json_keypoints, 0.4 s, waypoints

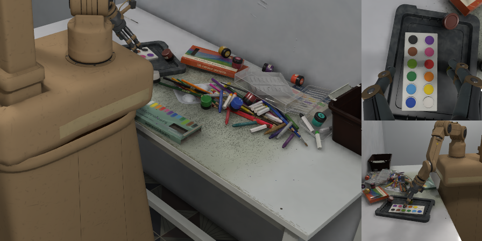R 403 253 65, 51 -14 -85, -19 -98 5, 87, tips 0 -51 122, 10 50 123, -10 51 123. Camera -693 -988 876, 62 56 -55, 70 -71 8
{"arm": {"points": [342.0, 270.5, 166.8, 413.1, 305.9, 62.0, 393.1, 200.5, 67.9], "thumb": [0.0, -51.4, 122.0], "index": [9.7, 50.3, 123.2], "middle": [-9.7, 50.6, 123.1]}}

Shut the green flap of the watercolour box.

{"arm": {"points": [338.9, 235.9, 190.7, 406.5, 260.1, 86.3, 392.0, 179.9, 90.2], "thumb": [0.0, -38.9, 122.0], "index": [9.7, 35.8, 123.2], "middle": [-9.7, 36.1, 123.1]}}
